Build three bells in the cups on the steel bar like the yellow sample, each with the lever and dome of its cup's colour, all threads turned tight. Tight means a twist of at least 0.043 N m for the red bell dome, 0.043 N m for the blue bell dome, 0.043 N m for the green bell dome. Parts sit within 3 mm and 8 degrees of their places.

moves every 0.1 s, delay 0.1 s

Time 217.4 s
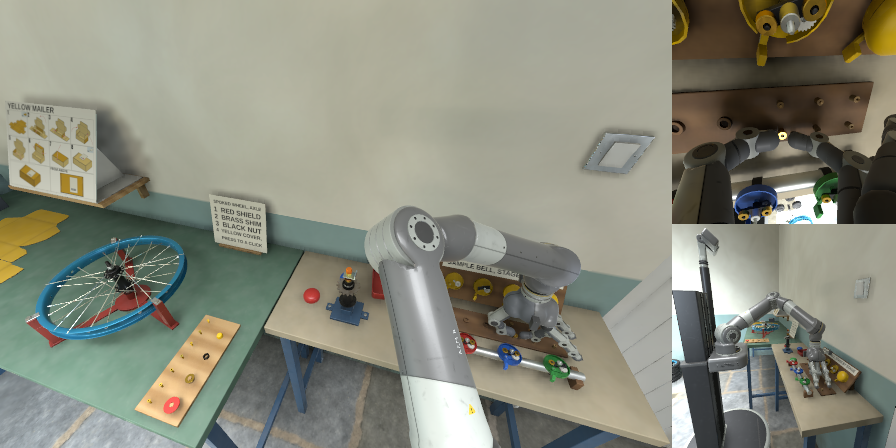C538 R625677348513599495592486464007t500483658i530625656m500514660r470624657e526573330

Rt500499500m500495500
Rt500500499i500498501m500498498r500499501
Rt500502498i500493506m500496496r500495504
Ri500493506r500493506
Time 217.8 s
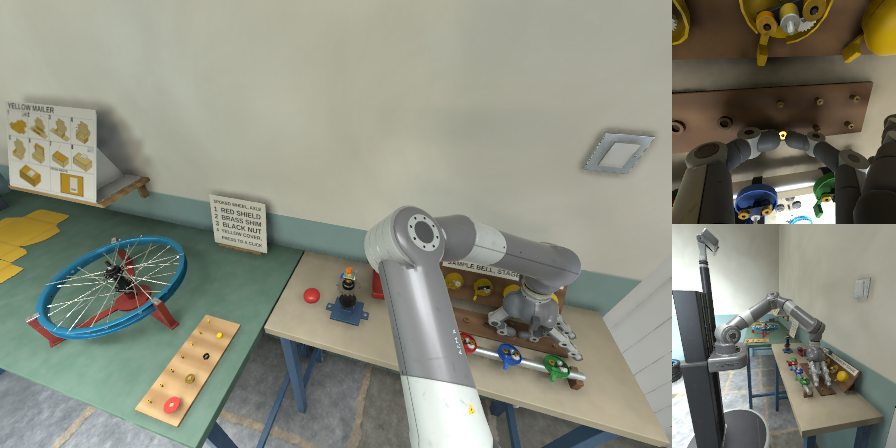C538 R625677348513599495592486464004t500483658i530624657m500511661r470624657e526573330

R500499500t500504498i500492506m500495498r500492506
R500493500i500492506r500492506
R500486499500501500500i500492506r500492506e496496497
R502477496500506500500i500492505r500492505e497495496
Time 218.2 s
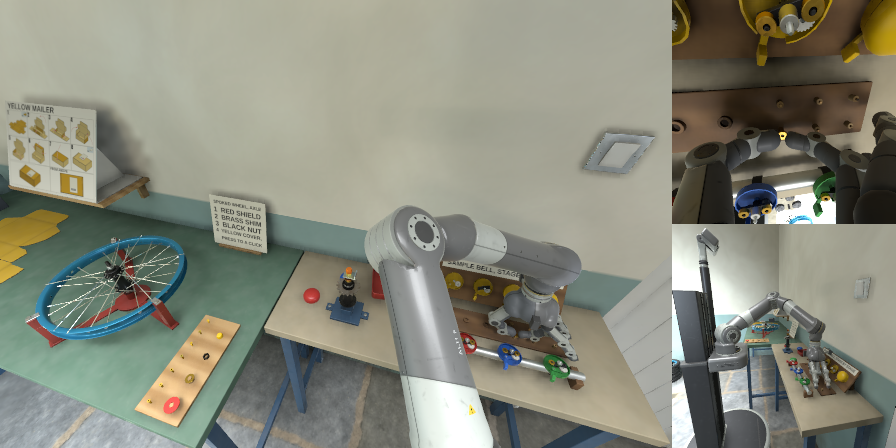C538 R625675348513599495592486464004t500484658i530615664m500512660r470615664e526573330

R504470493501514500500i500492505r500492505e499494496
R507470486501524501500i500492505r500492505e503498500
R510474480501533502500i500493504r500494504e509505505
R513481477501540502500r500494503
